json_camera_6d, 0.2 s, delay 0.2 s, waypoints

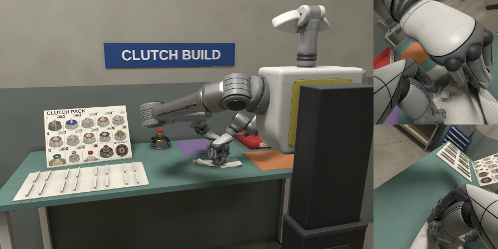R 166 190 1435, 1 97 25, -97 7 -23, 0, tips 18 44 133, 25 60 135, 6 59 135, -11 46 60. L 158 174 1521, 3 98 20, -100 3 -4, 22, tips 14 -24 134, 16 -77 135, 7 -47 81, -11 -43 72. Base. Camera 564, 0 -97 -25
{"right": {"position": [0.166, 0.190, 1.435], "rotation": [0.238, 0.243, -0.940, -0.971, 0.068, -0.228], "gripper": 0.000, "thumb": [0.018, 0.044, 0.133], "index": [0.025, 0.060, 0.135], "middle": [0.006, 0.059, 0.135], "ring": [-0.011, 0.046, 0.060]}, "left": {"position": [0.158, 0.174, 1.521], "rotation": [0.042, 0.195, -0.980, -0.999, 0.033, -0.036], "gripper": 0.022, "thumb": [0.014, -0.024, 0.134], "index": [0.016, -0.077, 0.135], "middle": [0.007, -0.047, 0.081], "ring": [-0.011, -0.043, 0.072]}, "base": [0.000, 0.000, 0.000]}

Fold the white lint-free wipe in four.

{"right": {"position": [0.166, 0.191, 1.435], "rotation": [0.228, 0.246, -0.942, -0.974, 0.065, -0.219], "gripper": 0.000, "thumb": [0.018, 0.050, 0.131], "index": [0.024, 0.057, 0.134], "middle": [0.007, 0.056, 0.133], "ring": [-0.011, 0.046, 0.061]}, "left": {"position": [0.165, 0.176, 1.522], "rotation": [0.041, 0.193, -0.980, -0.999, 0.034, -0.035], "gripper": 0.001, "thumb": [0.015, -0.039, 0.132], "index": [0.018, -0.063, 0.133], "middle": [0.007, -0.047, 0.075], "ring": [-0.011, -0.043, 0.067]}, "base": [0.000, -0.001, 0.000]}
